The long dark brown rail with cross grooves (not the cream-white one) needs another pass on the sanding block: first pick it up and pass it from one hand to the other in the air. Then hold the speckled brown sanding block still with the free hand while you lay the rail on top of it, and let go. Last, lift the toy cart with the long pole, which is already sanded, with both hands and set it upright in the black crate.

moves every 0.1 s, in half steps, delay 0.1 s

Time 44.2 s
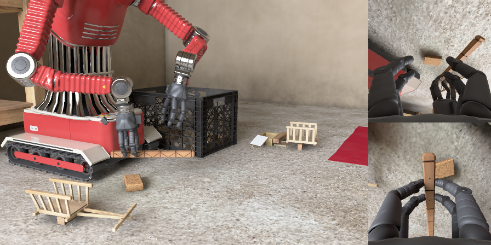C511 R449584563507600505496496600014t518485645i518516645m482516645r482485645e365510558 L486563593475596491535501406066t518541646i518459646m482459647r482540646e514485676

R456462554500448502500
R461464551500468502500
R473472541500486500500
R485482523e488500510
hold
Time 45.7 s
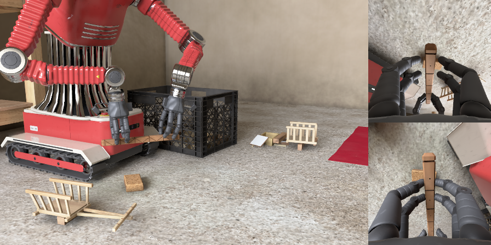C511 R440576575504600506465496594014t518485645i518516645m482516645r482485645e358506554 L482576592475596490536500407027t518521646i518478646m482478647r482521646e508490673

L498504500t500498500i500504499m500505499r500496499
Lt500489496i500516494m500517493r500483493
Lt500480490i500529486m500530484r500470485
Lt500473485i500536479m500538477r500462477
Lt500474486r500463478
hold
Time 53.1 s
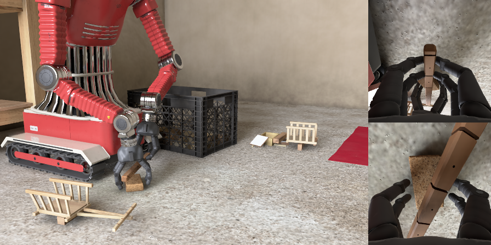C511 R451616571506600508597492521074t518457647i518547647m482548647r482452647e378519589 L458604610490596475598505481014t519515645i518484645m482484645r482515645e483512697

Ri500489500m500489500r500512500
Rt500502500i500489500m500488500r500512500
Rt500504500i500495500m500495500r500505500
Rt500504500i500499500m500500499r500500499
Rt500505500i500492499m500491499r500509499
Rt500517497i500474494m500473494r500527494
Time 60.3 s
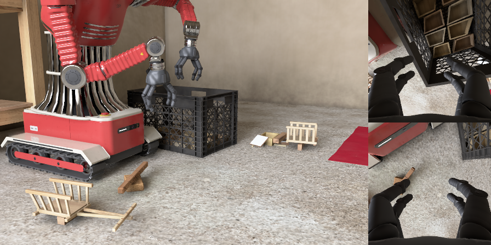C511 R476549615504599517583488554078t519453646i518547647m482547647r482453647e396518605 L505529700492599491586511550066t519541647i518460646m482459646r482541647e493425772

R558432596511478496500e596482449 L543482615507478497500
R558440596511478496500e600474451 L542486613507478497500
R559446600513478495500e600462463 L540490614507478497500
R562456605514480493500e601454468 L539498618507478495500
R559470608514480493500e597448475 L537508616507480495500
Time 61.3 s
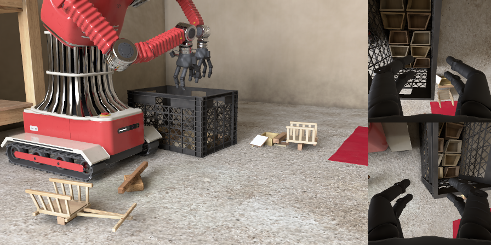C511 R503536665503594533560472575078t519453646i518547647m482547647r482453647e441499594 L525535754499600499563501577066t519541647i518460646m482459646r482541647e484408774

R501512506
L500496500
R498498500500500498500
hold
hold
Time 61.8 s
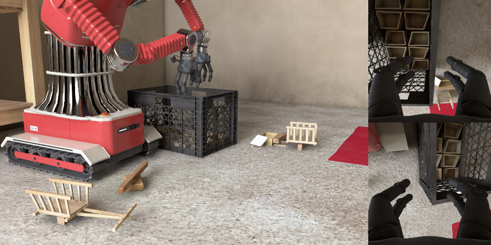C511 R504539667503594534560471575078t519453646i518547647m482547647r482453647e441500594 L525538755500600500563500578066t519541647i518460646m482459646r482541647e485409774

R501518513t500502500i500498500m500498500r500502500 L499518506t500498500i500502500m500502500r500498500
R501536523t500506500i500495500m500495500r500505500 L500540512t500495500i500505500m500505500r500495500
R500546529 L501552515
R501542527t500505500i500495500m500495500r500505500 L501546513t500495500i500505500m500505500r500495500
R502534521t500505500i500495500m500495500r500505500 L500536508t500495500i500505500m500505500r500495500
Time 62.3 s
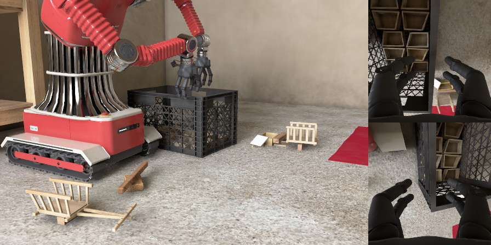C511 R504546670503594534560471575070t519458646i518543647m482544647r482457647e440500597 L525545756500600500563500578058t519537647i518463646m482462646r482538647e487414774

R501528515500502500500t500505500i500495500m500495500r500505500 L500530502t500495500i500505500r500495500
R500520508t500505500i500495500m500495500r500505500 L500520500t500495500i500505500m500504500r500495500
R499512506t500505500i500495500m500495500r500505500 L498514500t500495500i500505500m500504500r500495500
R500504502t500505500i500495500m500495500r500505500 Lt500495500i500505500m500504500r500495500
R500500502t500505500i500495500m500495500r500505500 Lt500495500i500505500m500504500r500495500
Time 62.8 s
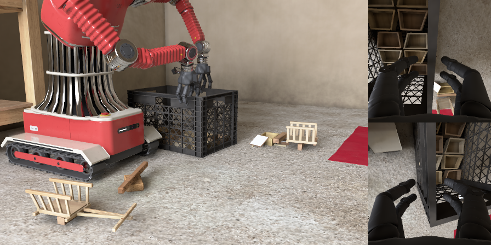C511 R504553674504594534560471574054t519466646i518536647m482536647r482464647e440500601 L525553757500600500563500578043t519529647i518470646m482469646r482530647e490421774

Rt500505500i500495500m500495500r500505500 Lt500495500i500504500m500504500r500495500
Rt500505500i500495500m500495500r500505500 Lt500495500i500504500m500504500r500495500
Rt500505500i500495500m500495500r500505500 Lt500495500i500504500m500504500r500495500
Rt500505500i500495500m500495500r500505500 Lt500495500i500504500m500504500r500495500
Rt500505500i500495500m500495500r500505500 Lt500495500i500504500m500504500r500495500
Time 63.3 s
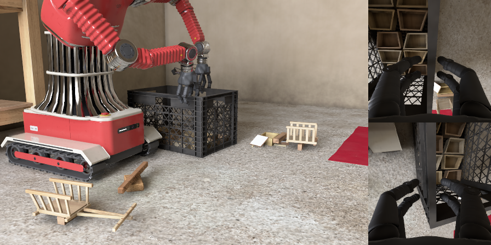C511 R504553674504594534560471574041t519473646i518530647m482530647r482470647e440500601 L525553757500600500563500578030t519522647i518476646m482474646r482524647e490421774

Rt500505500i500495500m500495500r500505500 L500498500t500495500i500504500m500504500r500495500
Rt500505500i500495500m500495500r500505500 Lt500495500i500504500m500504500r500495500
Rt500505500i500495500m500495500r500505500 Lt500495500i500504500m500504500r500495500
Rt500505500i500495500m500495500r500505500 Lt500495500i500504500m500504500r500495500
Rt500505500i500495500m500495500r500505500 Lt500500499i500504501m500504501r500495500
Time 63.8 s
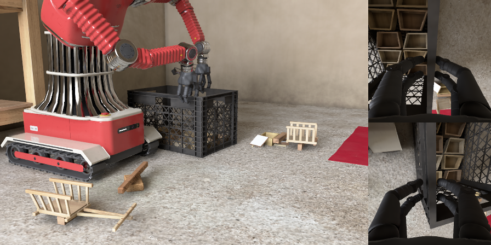C511 R504553674504594534560471574026t519481646i518523647m482523647r482477647e440500601 L525553757500600500563500578017t519515647i518482646m482480646r482517647e490421774

Rt500505500i500495500m500495500r500505500 Li500504501m500504501r500495500
Rt500505500i500495500m500495500r500505500 Lt500501499i500505500m500504500r500500499
Rt500504500i500495500m500495500r500505500 Li500505499m500506499r500500499
Rt500503500i500495500m500495500r500505500 Lt500501500m500506499
Rt500499500i500499500m500495500r500505500 Lt500495498i500509496m500508497r500489496
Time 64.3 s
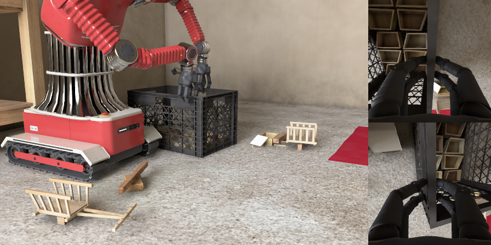C511 R504553674504594534560471574012t519487647i518516647m482516647r482485647e440500601 L525553757500600500563500578012t519516646i518488647m482485647r482515647e490421774

Rm500494500r500501500 Lt500484493i500523488m500521489r500474488
Rt500507497i500490496m500492496r500509496 Lt500474486i500535477m500533479r500462477
Rt500518492i500475488m500477488r500524488 Lt500474486i500537475m500534477r500460475
Rt500527486i500463478m500465477r500537478 Lr500462475
R499496496500504500500t500528484i500460474m500462474r500539474 L510490492500504498500m500533478
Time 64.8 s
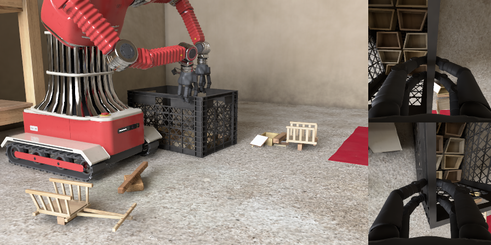C511 R504554674504594534560471574009t519489646i518514646m482512647r482487646e440500601 L525554757500600500563500578006t519513645i518491645m482491644r482512646e490421774

R499494487502510498500t500527484i500461475r500538475 L533484478500510498500t500479488i500529479m500529481r500469478
R496492479502516498500m500462474r500537476 L551484462500516498500
R495492474500520498500 L557486453500520500500t500504502i500497502m500496503r500501501
R491492474500524500500 L558488447500522500500t500494498i500512495m500511496r500487494
R491492474500524498500 L556488444500522500500t500483491i500525484m500525485r500473483
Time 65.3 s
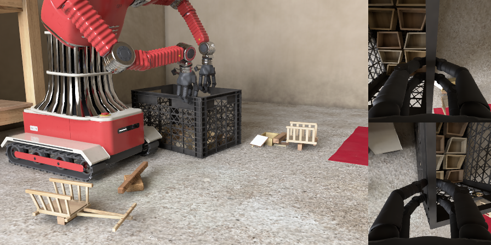C511 R504554669507594533569471567007t519490646i518513646m482511646r482488646e435504597 L534554749500600500572500569000t519509644i518496644m482494644r482506644e493429772

R489492473502524498500 L555488440500524498500t500477486i500533476m500532478r500466476
R489492473502522498500 L553486440500524498500m500530479
R489492473500522498500 L548488436500522500500t500478487i500532476m500532478r500466476
R487492473500522498500 L544488436500522500500
R485492472500522498500 L540488433500522498500
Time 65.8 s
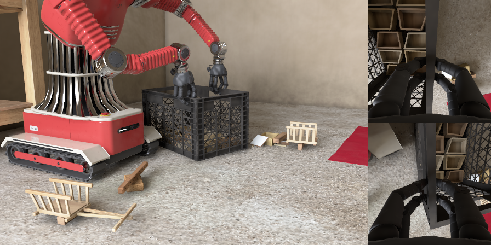C511 R501554662513594531580471553007t519490646i518513646m482511646r482488646e430507593 L547554735500600500584501555000t519507644i518498644m482495643r482505644e497438770

R483494474500522498500 L537488430500522498500
R481492476500522498500 L535488430500522500500
R479492475502524498500 L532488425500522500500e530540465
R479492475502524498500 L528490426500522500500
R479494475500522498500 L524488423500522498500
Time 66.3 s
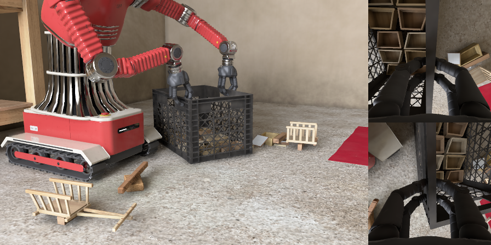C511 R497554654520594528590471533007t519490646i518513646m482512646r482488646e419513589 L557554716500600499593501536000t519507644i518498644m482495643r482505644e504452761

R476492477500522498500 L520488422500522498500
R474492478500522498500 L516488422500522500500
R474492478500522498500e466510489 L514488421500522500500i500532477
R473494480500522498500e466508489 L510488422502522500500
R471494482500522498500 L506488422500522498500
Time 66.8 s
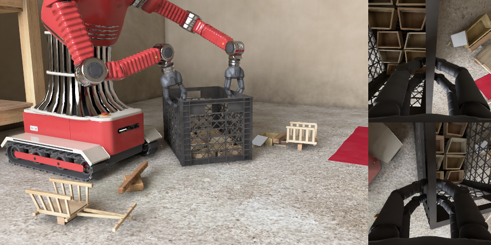C511 R491554648524594524594471517007t519490646i518513646m482511646r482488646e412515587 L562554698500600499598501518000t519507644i518498644m482495643r482505644e509460752

R469494483500524498500 L503490419500524498500
R467492483500524498500 L499490418500524500500
R467492483500522498500 L495488417500522500500
R468492485498522498500 L492488423500522500500
R466492487498522498500 L488486422500522498500
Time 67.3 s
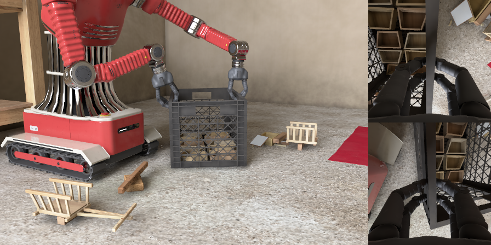C511 R483554643529594518596471497007t519490646i518513646m482511646r482488646e402518586 L562554678500600500600500497000t519507644i518498644m482495643r482505644e515467739

R465494491500522498500 L485488425500520498500
R469494493500520498500 L483490433500520500500
R478496496500514498500 L487492454500514500500
L492490478
R498494500 L497488495t500498499i500507497m500507498r500492497
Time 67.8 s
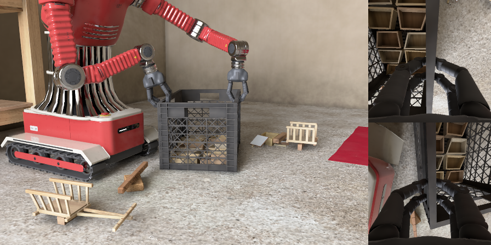C511 R475554641531594513594471481007t519490646i518513646m482511646r482488646e392519587 L559554661500600499598500480000t519507644i518498644m482495643r482505644e518472728

Lt500488494i500521488m500520489r500478488
Lt500478487i500533476m500532478r500466476
L500496500t500476486m500532477r500465475
Li500533475m500532477
hold
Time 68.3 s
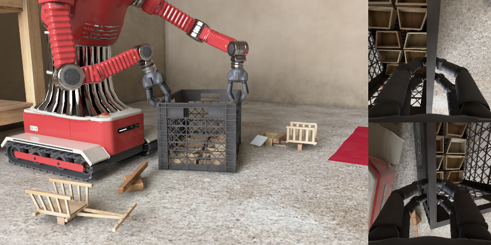C511 R475554640532594513594471480007t519490646i518513646m482511646r482488646e392519587 L559555660500600499598500480000t519508644i518499644m482496644r482505645e518472728

Ri500460473m500462475
Rt500524486i500463477m500465478r500534480 Lt500479489i500529480m500529481r500469479
Rt500511495i500482492m500483492r500517493 L498486502t500493497i500508495m500511495r500488494
Rt500499500i500500501m500499500r500501500 L498484502t500505501i500491502m500494502r500506501
Ri500501500m500501500r500499500 L498484502t500508501i500488502m500490502r500509501
Lt500508501i500489502m500490502r500509501
Rt500500499i500500499m500500499r500500499 Li500493501
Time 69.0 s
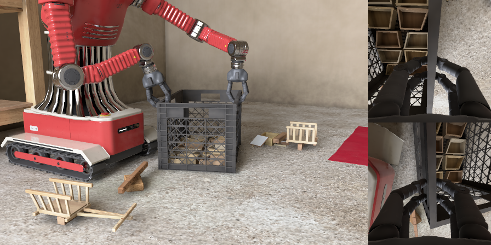C511 R475553640532594513594471480011t519488646i518515647m482513647r482486647e392519587 L559554660500600500598500480006t519514646i518492646m482491646r482512647e518472728

Rt500499499i500501499m500501499r500499499 Lt500503500i500495500m500496500r500502499
Rt500494500i500504499m500505499r500495499 Lt500505500i500493500m500494500r500505499
Rt500489500i500509499m500510499r500491500 Lt500508500i500491500m500491500r500509499
Rt500487501i500511500m500512500r500489501 Lt500510500i500489500m500489500r500510500
Rt500488501i500512501m500512501r500488501 Lt500511500i500489500m500488500r500511500
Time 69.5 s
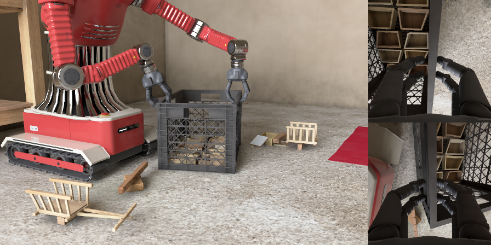C511 R475553641532594513594471480025t519480646i518521646m482520646r482480646e391519587 L559553660500600500598500480028t519524646i518479647m482480646r482522646e518472728

Rt500489501i500511501m500511501r500488501 Lt500511500i500488500m500488500r500511501
Rt500489500i500511500m500511500r500488500 Lt500511500i500488500m500488500r500511500
Rt500489500i500511500m500512500r500488500 Lt500511500i500488500m500488500r500511500
Rt500488500i500512500m500512500r500488500 Lt500512500i500488500m500488500r500512500
Rt500488500i500512500m500512500r500488500 Lt500512500i500488500m500488500r500512500
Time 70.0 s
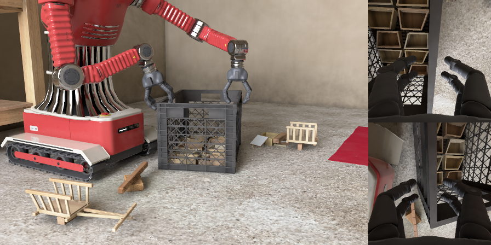C511 R475553640532594513594471480056t519464646i518536647m482535646r482464647e391519587 L559553660500600500598500480059t519539646i518464647m482464646r482536646e518472728

Rt500489500i500512500m500512500r500488500 Lt500511500i500488500m500488500r500512500
Rt500489500i500512500m500512500r500488500 Lt500511500i500488500m500488500r500512500
Rt500489500i500512500m500512500r500488500 Lt500511500i500488500m500488500r500512500
Rt500489500i500512500m500512500r500488500 Lt500511500i500488500m500488500r500512500
Rt500488500i500512500m500512500r500488500 Lt500510501i500489500m500489500r500511500
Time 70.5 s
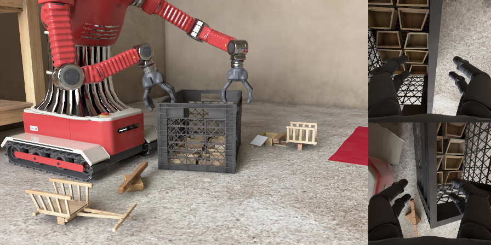C511 R475553640532594513594471480092t519446647i518554647m482553647r482446647e391519587 L559553660500600500598500480095t519557646i518446647m482446647r482554647e518472728

Rt500489500i500511500m500511500r500488500 Lt500510501i500489500m500489500r500511500
Rt500488500i500511500m500511500r500489500 Lt500509500i500489500m500489500r500511500
Ri500508499m500509499r500491499 Li500491500m500491500r500509500
Rt500495500m500506500 Lt499503500
Rr500498500 Lt499501500i500498500
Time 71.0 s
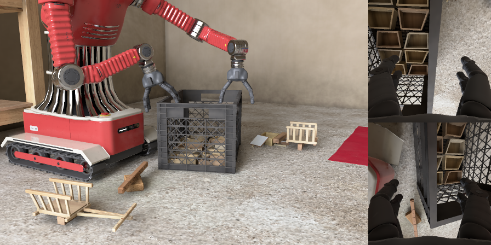C511 R475553640532594513594471480126t519427647i518573647m482572647r482427647e391519587 L559553660500600500598500480126t519573647i518427647m482427647r482573647e518472728

Ri500501500
hold
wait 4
L500494500
hold
R498494500
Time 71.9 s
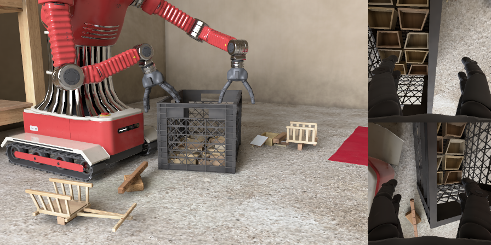C511 R475553640532594513594471480126t519426647i518574647m482574647r482426647e391519587 L559553660500600500598500480126t518574647i518426647m482426647r482574647e518472728

R493476496 L500478502
R483452492 L500450502
R478426479500502502500 L498416498
R474408460503506507500 L497396493
R482418429506514511500 L490386480500502502500
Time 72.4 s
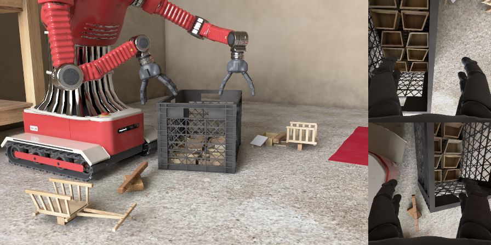C511 R471540636531594513594472478126t519426647i518574647m482574647r482426647e391519587 L559538659500600499598500480126t518574647i518426647m482426647r482574647e520466731

R493442398508522518500e510496473 L479386463499502504500
R499470379510532522500e507496467 L461404441499502506500
R498490371509538524500 L448424424496502507500
R492508372508542522500 L437450411496502507500
R485516374506546520500e481494453 L430470406494502507500
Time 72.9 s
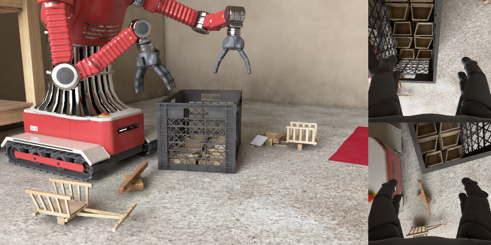C511 R470533609519597515588490454126t519426647i518574647m482574647r482426647e392518581 L550517646497600497598503478126t518574647i518426647m482426647r482574647e524462726

R476524379504548519500e470486418 L421492406494502507500
R468530377501552516500e458472387 L418506405492502507500
R455536382499552514500e437458379 L415516407493502505500
R446538389498550510500e423446380 L416524411493502505500
R436538397496548507500e410448414 L417532415491504504500
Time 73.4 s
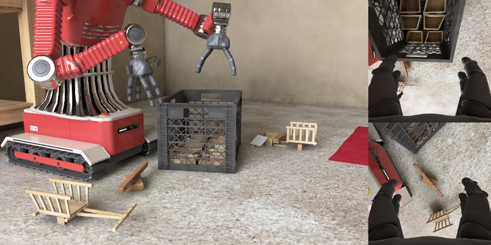C511 R461541578510599511561503420126t519426647i518574647m482574647r482426647e382513560 L530518621492599493597506476126t518574647i518426647m482426647r482574647e525469708

R427540401495548505500e399458455 L417540417491504504500
R421542410496546501500 L416544421489502504500
R414542415494544499500 L416550423489502504500
R406542419493542496500 L417558426489502504500
R403542425493540496500 L421562428489502502500
